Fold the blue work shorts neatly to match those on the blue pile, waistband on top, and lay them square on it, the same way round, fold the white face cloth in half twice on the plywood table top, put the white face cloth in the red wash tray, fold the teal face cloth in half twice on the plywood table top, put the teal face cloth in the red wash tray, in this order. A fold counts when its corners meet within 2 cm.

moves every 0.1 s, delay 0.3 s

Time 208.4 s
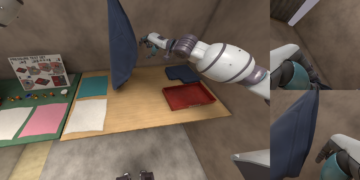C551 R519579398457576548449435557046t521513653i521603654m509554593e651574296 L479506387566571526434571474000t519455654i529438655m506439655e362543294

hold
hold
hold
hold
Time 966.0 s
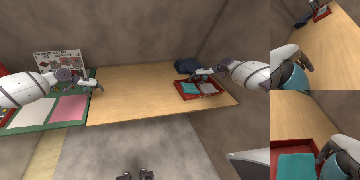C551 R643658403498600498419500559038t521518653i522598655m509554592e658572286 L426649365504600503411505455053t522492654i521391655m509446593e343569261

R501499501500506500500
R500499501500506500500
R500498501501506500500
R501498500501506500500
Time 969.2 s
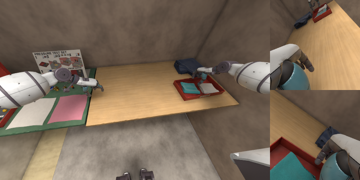C551 R645653405499600499477500597038t521518653i522598655m509554592e666562275 L426649365504600503411504455053t522492654i521391655m509446593e343569260

R501499501500506500500
R501499501500506500500
R500500500500505499500
R500500500500505499500
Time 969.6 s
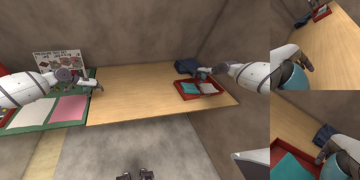C551 R645653405499600500486500599038t521518653i522598655m509554592e666561274 L426649365504600503411504455053t522492654i521391655m509446593e343569260

R500500500500506500500
R501500500500506500500
R501500500500505500500
R500500500500504500500
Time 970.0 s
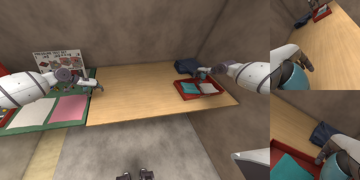C551 R646653406500600500494500600038t521518653i522598655m509554592e666561274 L426649365504600503411504455053t522492654i521391655m509446593e343569260

R500500500500503500500
hold
hold
R498501500i500499500
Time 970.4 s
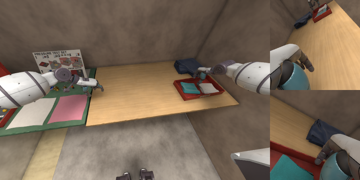C551 R646653406499600500501500600038t521518653i522598655m509554592e667561274 L426649365504600503411504455053t522492654i521391655m509446593e343569260

R496503499501501499500t500504500i500495500
R493505498501502499500t500508500i500492500
R492506498501502500500t501510500i501490500
R491508498501502500500t500511500i500494500
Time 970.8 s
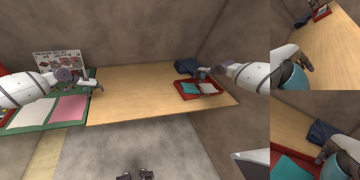C551 R645653406499600500502500600038t521518653i522598655m509554592e666561274 L426649365504600503411504455053t522492654i521391655m509446593e343569261

R491509498501502500500t500503500i501494500
R492510498501502499500t500503500i501495500
R493510498501503499500
R493511498501503500500t501512497i501488497m500500498
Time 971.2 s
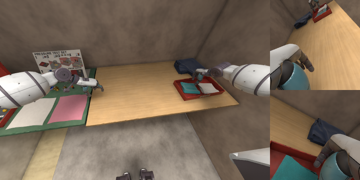C551 R642656405500600501505499600022t521529653i522588655m509554592e666562274 L426649365504600503411505455053t522492654i521391655m509446593e343569261

R494510499501502500500t500502500i499500500m500500501
R496511499
R496512499
R497512499i500502500
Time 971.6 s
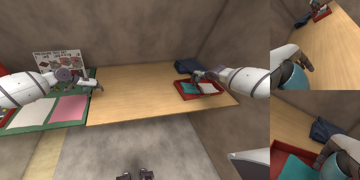C551 R639660404500600503509497600011t522535652i523578654m509554592e666563274 L426649365504600503411504455053t522492654i521391655m509446593e343569260

R498510500
R499507500
R499506500
hold
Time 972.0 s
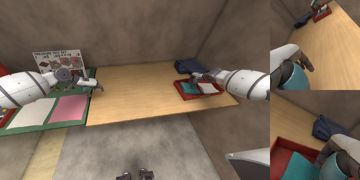C551 R637665404501600503509497600017t521532653i523584655m509554593e665565275 L426649365504600503411504455053t522492654i521391655m509446593e343569260

hold
hold
hold
R500501499
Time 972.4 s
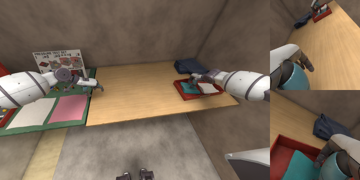C551 R637667404501600503509497600017t521532653i523584655m509554593e665567275 L426649365504600503411504455053t522492654i521391655m509446593e343569260

R500503500
R501504500
R500503500e500497501
R500503500
R500503500
R500504500
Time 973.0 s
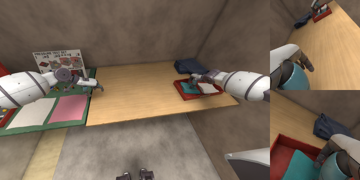C551 R637668404501600503509497600017t521532653i523584655m509554593e665567276 L426649365504600503411504455053t522492654i521391655m509446593e343569261

R500503500
R500503500
R501504500
R500500500
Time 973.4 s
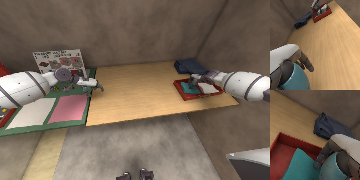C551 R637669404501600503509497600017t521532653i523584655m509554593e664567276 L426648365504600503411505455053t522492654i521391655m509446593e343569260

hold
hold
Ri499500500
hold
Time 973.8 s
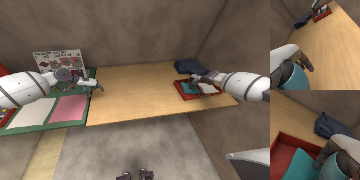C551 R637670404501600503509497600017t521532653i523584655m509554593e664567276 L426649365504600503411505455053t522492654i521391655m509446593e343569261

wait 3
R501501499501499500500
R500501498
R500501497500498500500
R500500496
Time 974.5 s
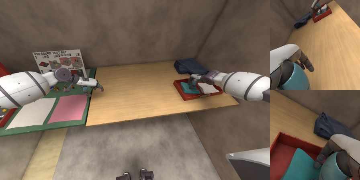C551 R637670404501600503509497600017t521532653i523584655m509554593e664567276 L426648365504600503411505455053t522492654i521391655m509446593e343569260

R500501496500498500500
R500501496500498500500i500499501
R500501496500498500500
R500501496500498500500i500499500
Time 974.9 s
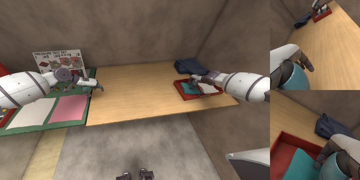C551 R637669402501600504507496600017t521532653i523584655m509554593e665566275 L426648365504600503411505455053t522492654i521391655m509446593e343569260

R500501496500497500500
R500501497
R500501497500498501500
R500501497500498501500
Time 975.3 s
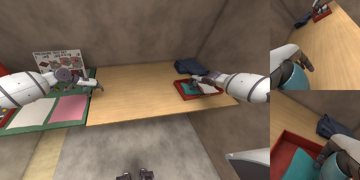C551 R637670401501600504503496600016t521533653i523584655m509554593e666565274 L426648365504600503411505455053t522492654i521391655m509446593e343569260

R500501497500498500500i500500499
R500501497500498500500
R500501497500498500500t500499500
R500501497500497500500
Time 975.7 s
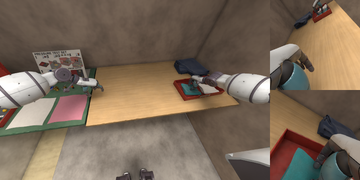C551 R637670399500600504500496600016t521532653i523584655m509554593e666565273 L426649365504600503411505455053t522492654i521391655m509446593e343569260

R500501497
R500501497500498500500t500501500i500501500
R500501497500498500500t500505499i500497500m500500498
R500501497500498500500t501509498i501493499m500499496
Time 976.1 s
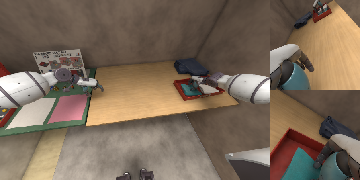C551 R637670398500600504497496600016t521533653i523584654m509554593e667564272 L426648365504600503411505455053t522492654i521391655m509446593e343569260

R500501497500498500500t501510498i502490498
R500501497500498500500t500506499i501494499m500500496
R499501497500497500500t500502500i500499500m500500496
R499501497t499499501i499501501m500500496
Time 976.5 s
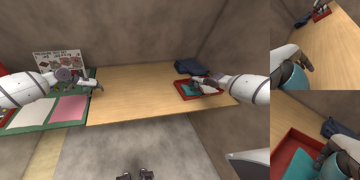C551 R637670397500600504494496600009t522538652i523580654m509554591e667564271 L426648365504600503411505455053t522492654i521391655m509446593e343569260

R499501498500498501500t500498501i500501501m500500496
R499501498500498501500m500501497
R500501497500497500500m500501500
R500501497t500499501m500500503
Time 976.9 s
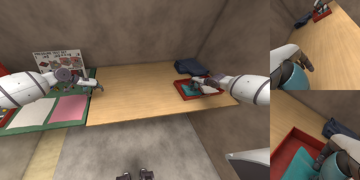C551 R637670395500600504491496599005t522541652i523578654m509554586e668563270 L426648365504600503411505455053t522492654i521391655m509446593e343569260

R500501498499498500500m500500504
R499501498499498500500i499500500m500500504
R500501498500498500500
R500501497500498500500m499500502
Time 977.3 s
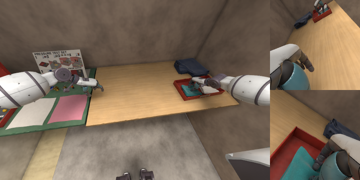C551 R636670394500600504487496599006t522541653i524579655m509554586e668562270 L426648365504600503411505455053t522492654i521391655m509446593e343569261

R500501497500498500500
R500500498500498500500m500500502
R500501499500498500500
R500501499500498500500
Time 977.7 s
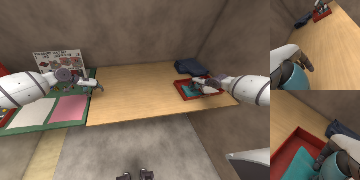C551 R636670393500600504484496599006t522541653i523579655m509554589e668562269 L426649365504600503411505455053t522492654i521391655m509446593e343569260

hold
hold
hold
R500498500
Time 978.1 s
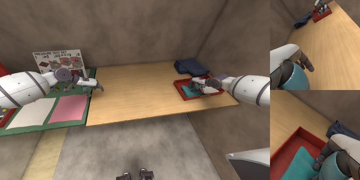C551 R636670393500600504482496598006t522541653i523579655m509554591e668562269 L426649365504600503411505455053t522492654i521391655m509446593e343569260

R500495500
R500492500
R500490500
R501488501499499501500
R501488501t500494500i500502500m500500502
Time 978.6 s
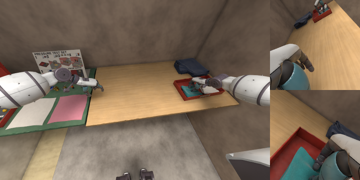C551 R636669393500600504482496598006t522540653i523579655m509554591e668561268 L426648365504600503411504455053t522492654i521391655m509446593e343569260

R502489502499499500500t499492500i499505500
R503490504500498500500t500493500
R505490506500498500500
R507491507500498500500t500499500i500501500
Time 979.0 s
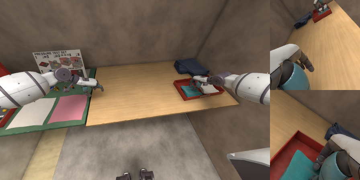C551 R636664393499600503481497598008t522539653i523579655m509554591e669560267 L426648365504600503411505455053t522492654i521391655m509446593e343569260

R508491509500498500500
R508492510500498500500
R509493510500498500500
R508495509500498500500
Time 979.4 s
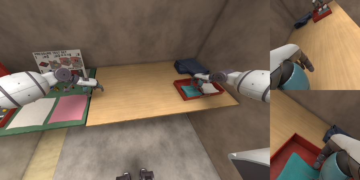C551 R638660395499600503478497598016t521532653i523584655m509554593e669559268 L426648365504600503411504455053t522492654i521391655m509446593e343569260

R507497508
R505498506500499500500
R504498504
hold
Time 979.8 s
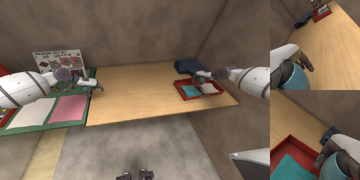C551 R642657399499600503475497597017t521532653i523584655m509554593e668560270 L426648365504600503411504455053t522492654i521391655m509446593e343569260

R500500500
hold
Rt500498500i500502500
R501501500500499500500
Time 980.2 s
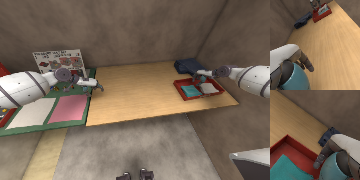C551 R643656401499600503474497597017t521532653i523584655m509554593e668560271 L426648365504600503411504455053t522492654i521391655m509446593e343569260

R501501501t500498500
R502501502500498500500
R502501503500497500500
R502502503501496500500
R502503503501495500500
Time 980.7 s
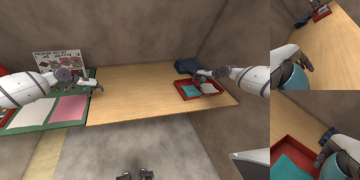C551 R644656401499600503474497596019t521530653i523586655m509554593e668560271 L426648365504600503411505455053t522492654i521391655m509446593e343569260

R503503503500495500500
R503502503500496500500
R503501503500496500500
R503502503500495500500
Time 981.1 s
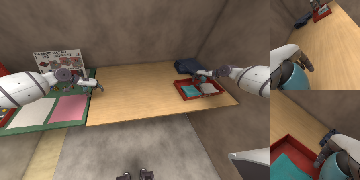C551 R645657402499600504468496595020t521530653i523586655m509554593e667562272 L426648365504600503411504455053t522492654i521391655m509446593e343569260

R503502503500495500500
R503502503501496500500
R503502503501496500500
R503503503500496500500
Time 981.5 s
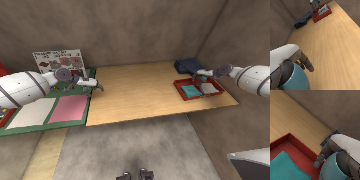C551 R646658404499600503462496592020t521530653i523586655m509554593e666563274 L426648365504600503411504455053t522492654i521391655m509446593e343569260

R503502503500496500500
R503502504500496500500
R502502503500496500500
R502502503500496500500
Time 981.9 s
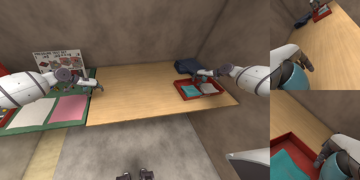C551 R647659405498600504456496590020t521530653i523586655m509554593e665565276 L426648365504600503411504455053t522492654i521391655m509446593e343569260

R502501502500497500500
R502501501500498500500
hold
hold
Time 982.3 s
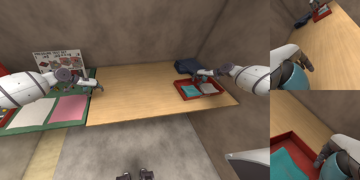C551 R648660406498600504451496587020t521530653i523586655m509554593e663567278 L426648365504600503411504455053t522492654i521391655m509446593e343569260

hold
R500500500500499500500t500504500i500497500e500497502
R500501500500498500500t500505500i500496500
R500501501500498500500t500501500i499500500
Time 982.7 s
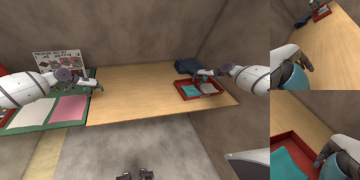C551 R649660406498600504449496586020t521530653i523586655m509554593e663568278 L426648365504600503411504455053t522492654i521391655m509446593e343569260

R500501501500497501500t501508498i501493498m500500499
R501501500501496501500t500501500i500499500m499500500
R501501500501496501500t500504499i500496499
R500501500500496500500t501512497i502488497m500500497
